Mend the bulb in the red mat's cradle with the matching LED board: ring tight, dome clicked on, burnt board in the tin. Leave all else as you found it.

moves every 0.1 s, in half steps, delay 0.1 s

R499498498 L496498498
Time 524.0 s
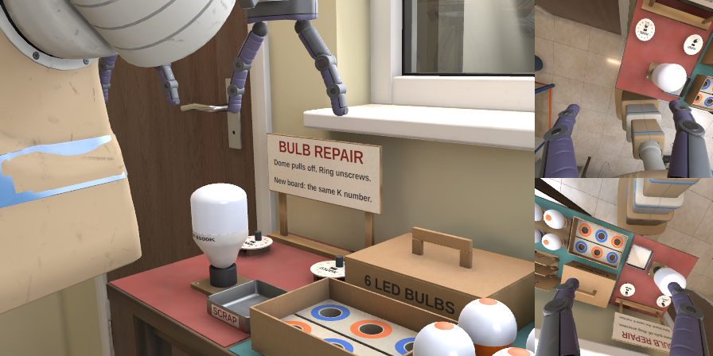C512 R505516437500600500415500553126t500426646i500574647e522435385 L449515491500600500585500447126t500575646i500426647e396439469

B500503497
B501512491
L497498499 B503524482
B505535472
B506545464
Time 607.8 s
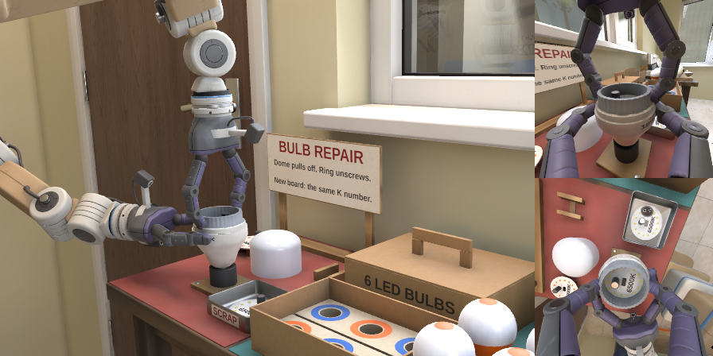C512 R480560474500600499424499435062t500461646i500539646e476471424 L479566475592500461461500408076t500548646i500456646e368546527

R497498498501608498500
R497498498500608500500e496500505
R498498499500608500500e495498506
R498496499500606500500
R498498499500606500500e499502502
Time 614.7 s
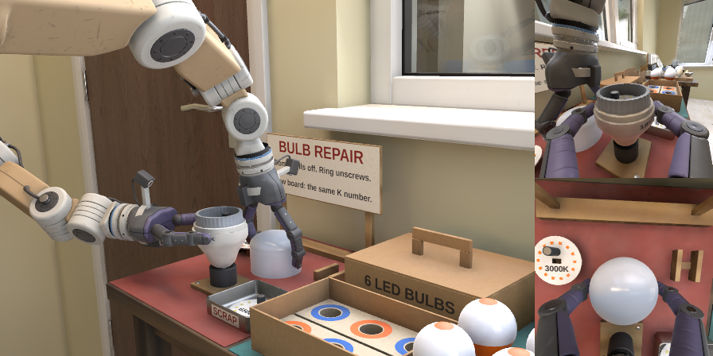C512 R500582491516598513566500425080t500452646i500549647e468489436 L479566475592500461461500408076t500547646i500455647e368546527

Rt500498500i500492500
Rt500503500i500487499
Rt500508500
Rt500513500i500486499
Rt500513500
hold
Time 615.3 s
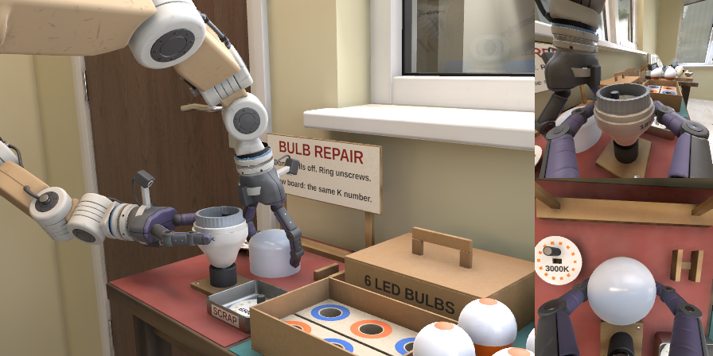C512 R500582491516598513566500425078t500451646i500545647e468489436 L479566475592500461461500408076t500547646i500455647e368546527

Ri500486499
Rt500510500i500485499
R496496495
hold
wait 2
R497476498
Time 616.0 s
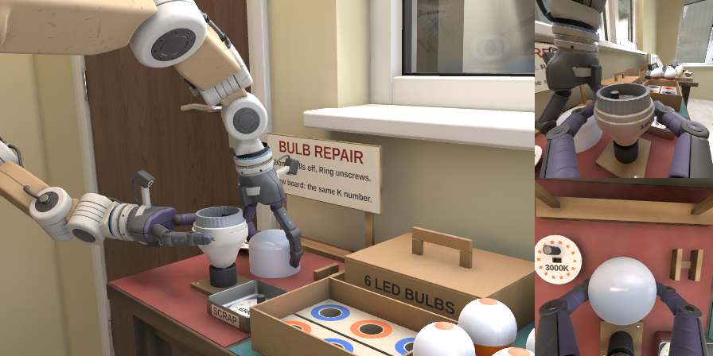C512 R500582491516598513566500425078t500451646i500545647e469489435 L479566475592500461461500408076t500547646i500455647e368546527

R497452498
R497428498e506466492
R497412498e503458492
R498402496e496442495
R496400495
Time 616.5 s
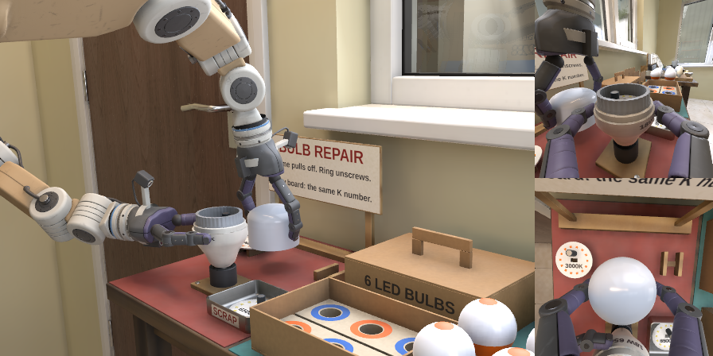C512 R500566491516598514566500425078t500451646i500545647e471476432 L479566475592500461461500408076t500547646i500455647e368546527

R485416486
R473436477
R454462458
R435486443
R430496437
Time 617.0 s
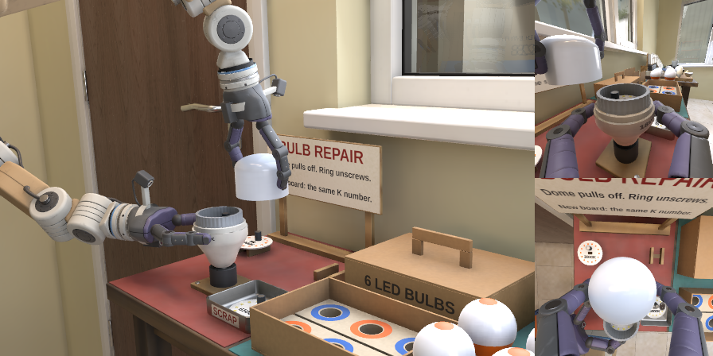C512 R493549485517598514566499425078t500451646i500545647e475464422 L479566475592500461461500408076t500547646i500455647e368546527

R432500441
R450506460
R469510474
R482508487
hold
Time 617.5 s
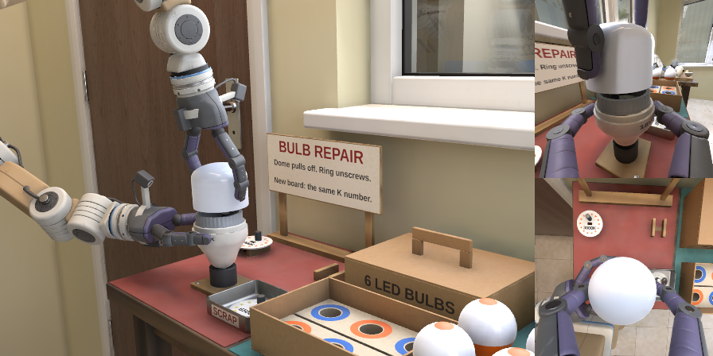C512 R480550473517598514566499425078t500451646i500545647e479463415 L479566475592500461461500408076t500547646i500455647e368546527

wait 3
R498498499
hold
R499498502
hold
R498498499
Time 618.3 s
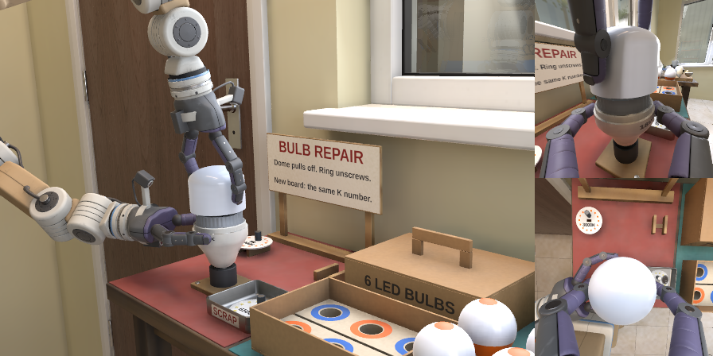C512 R480551474516598513566500425078t500451646i500545647e479463415 L479566475592500461461500408076t500547646i500455647e368546527

R497498498
Lt500449483i500569460
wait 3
R498502499t500509499i500487499
R497506500498500499500t500508499i500488499
R497512500t500507500
R498516499i500489499
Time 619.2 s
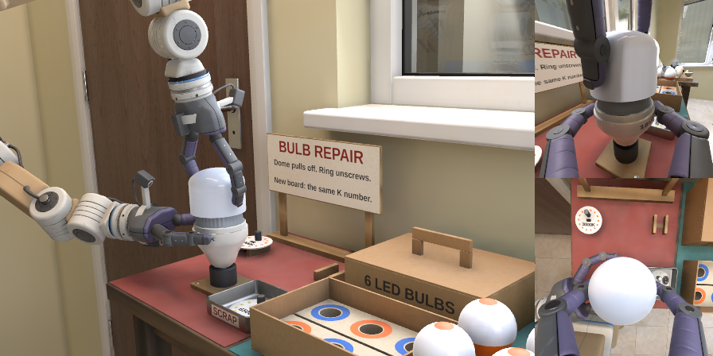C512 R480552474516598513566499425078t500451646i500545647e479464416 L479566475592500461461500408075t500547646i500455647e368546527

R498516499
R498514499t500507500i500490500
R498512499i500491500
R498510499
hold
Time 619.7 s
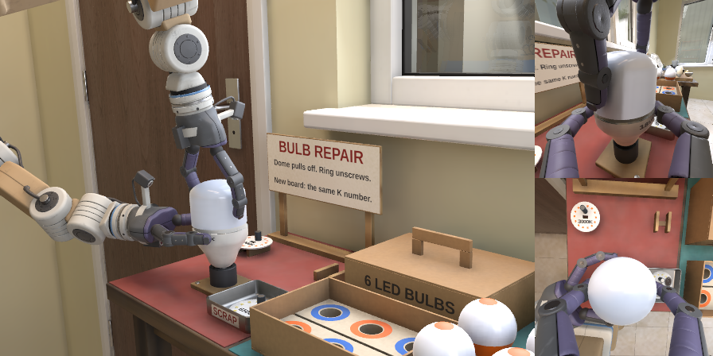C512 R480557474516598512566499425079t500451646i500546647e479467417 L479566475592500461461500408075t500547646i500455647e368546527

R498498499500500500500
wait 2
Rt500503500i500495500
R498494499t500499500i500500501
Rt500498500i500502500
Rt500496500i500504500
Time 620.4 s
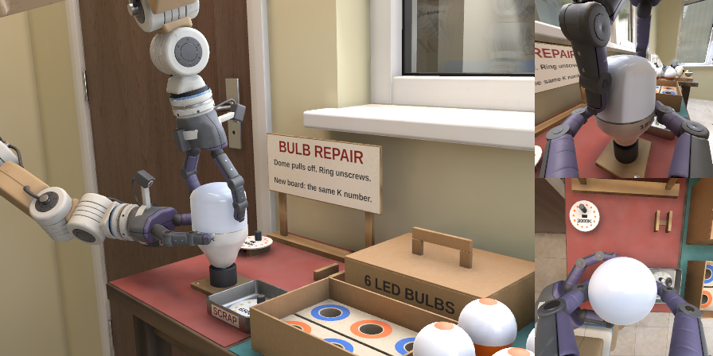C512 R480557474516598512566499425082t500449646i500547647e479467417 L479566475592500461461500408075t500547646i500455647e368546527

Rt500495500i500506499
R496494499t500496500
R496482499t500499500
R498468499t500501500
R498454499
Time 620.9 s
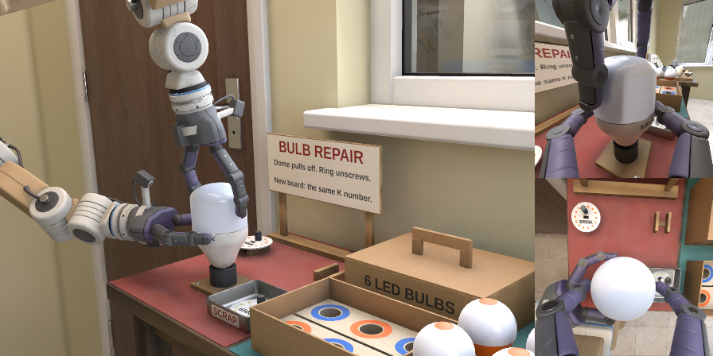C512 R480554474516598513566499425091t500445646i500553646e479465416 L479566475592500461461500408075t500547646i500455647e368546527

R498446499t500501500e488462496
R494454501e485460496
R492468501502500501500e490474497
R494484501e495488496
hold
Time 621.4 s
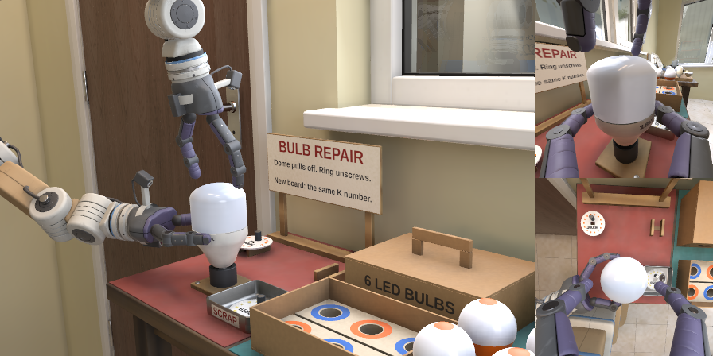C512 R479544474516598513566500425090t500446646i500553646e476457415 L479566475592500461461500408075t500547646i500455647e368546527

R498498499
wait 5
Rt500512500i500487500
hold
Ri500487500
Rt500505500i500488500
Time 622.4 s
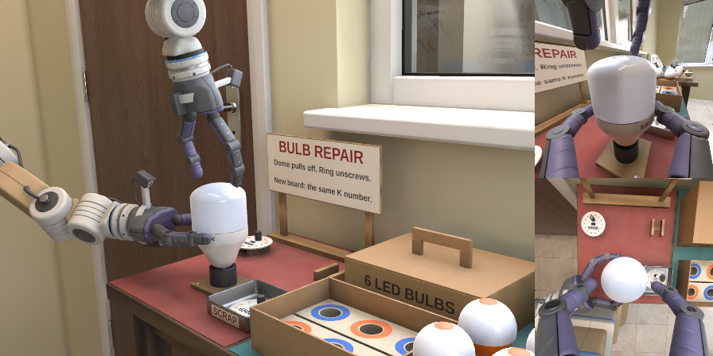C512 R479544474516598513566500425070t500456646i500543646e476457415 L479566475592500461461500408075t500547646i500455647e368546527

Rt500503500i500489500
Rt500504500i500495500
Rt500510500i500495500
Rt500503500i500496500
Rt500505499i500491498
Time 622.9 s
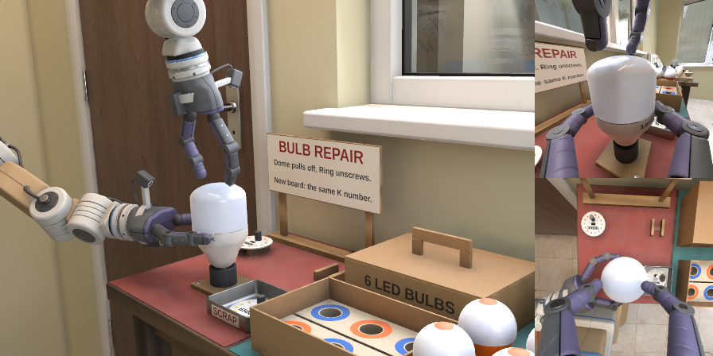C512 R479544474516598513566500425051t500465646i500532646e476457415 L479566475592500461461500408075t500547646i500455647e368546527

Rt500501500i500499500
Rt500505499i500496499
Rt500503500i500503501
R498502499i500497500
R497512498t500501501i500502501
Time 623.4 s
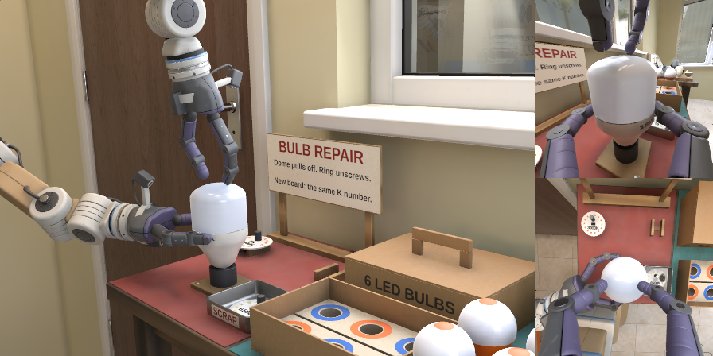C512 R479544474516598513566500425043t500469645i500528646e476457415 L479566475592500461461500408075t500547646i500455647e368546527

R497518498
R498518499
R497522500i500502501
R497524500i500502502
R497526500
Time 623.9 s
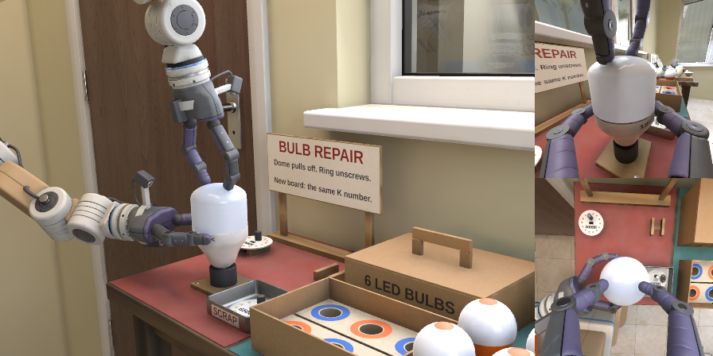C512 R480547474517598513566498424043t500469646i500529644e476459416 L479566474592500461461500408076t500547646i500455647e368546527

hold
Rt500503499i500499503
Rt500507499i500494502
hold
hold
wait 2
